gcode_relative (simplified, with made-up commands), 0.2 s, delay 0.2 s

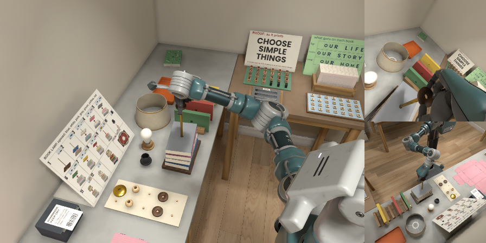R 490 -557 299, 0 -1 -100, 18 -98 1, 23, tips 16 20 106, 17 73 107, 6 45 64, -10 41 58, -22 41 52. Base. Camera 231 273 1054, 21 -69 -69, -96 -28 -1

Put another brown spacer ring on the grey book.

G91 G1 X0.1 Y0.1 Z-3.0 A0.0 B0.0 C0.0 S8.4
